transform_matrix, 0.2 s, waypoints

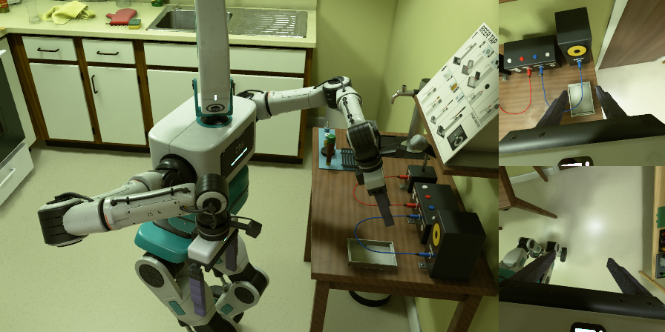R 297 -403 233, 0 0 -100, 0 -100 0, 128. L 574 66 195, 38 13 -91, 33 -95 0, 70. Base. Camera 658 -996 1035, -35 74 -57, 90 44 1
right matrix: 1.000 0.001 0.000 0.297 0.001 -1.000 0.000 -0.403 0.000 0.000 -1.000 0.233; gripper: 0.128
left matrix: 0.864 0.327 0.384 0.574 0.299 -0.945 0.132 0.066 0.406 0.001 -0.914 0.195; gripper: 0.070
base: 0.000 0.000 0.000

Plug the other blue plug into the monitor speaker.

done
